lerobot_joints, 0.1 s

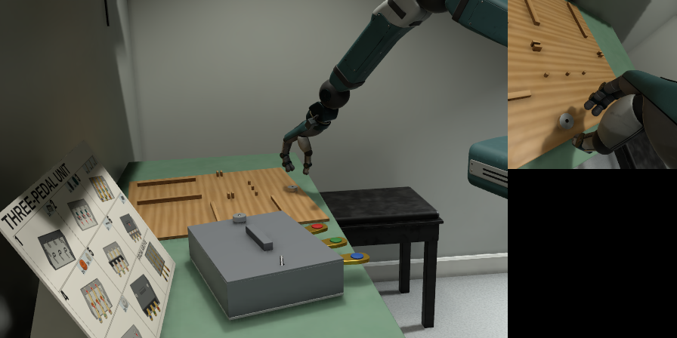R joints -27 54 83 6 0, 659 320 853, 0 0 -100, 89 45 0, 40, tips 15 20 125, 24 74 126, 7 74 125. Torso joints 640. Base. Camera -713 863 1261, 92 -28 -27, -30 -95 -4
{"j1.pos": -26.9, "j2.pos": 53.8, "j3.pos": 83.1, "j4.pos": 6.1, "j5.pos": 0.0, "grip.pos": 41, "thumb_x.pos": 14.9, "thumb_y.pos": 19.6, "thumb_z.pos": 124.7, "index_x.pos": 23.8, "index_y.pos": 74.0, "index_z.pos": 125.7, "middle_x.pos": 6.6, "middle_y.pos": 74.3, "middle_z.pos": 125.3, "t1.pos": 639.9, "forward.pos": 0.0, "left.pos": 0.0, "turn_left.pos": 0.0}

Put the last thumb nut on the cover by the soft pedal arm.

{"j1.pos": -27.7, "j2.pos": 57.6, "j3.pos": 80.2, "j4.pos": 5.3, "j5.pos": -0.2, "grip.pos": 41, "thumb_x.pos": 15.0, "thumb_y.pos": 19.4, "thumb_z.pos": 124.7, "index_x.pos": 23.8, "index_y.pos": 74.1, "index_z.pos": 125.7, "middle_x.pos": 6.6, "middle_y.pos": 74.4, "middle_z.pos": 125.3, "t1.pos": 639.9, "forward.pos": 0.0, "left.pos": 0.0, "turn_left.pos": 0.0}
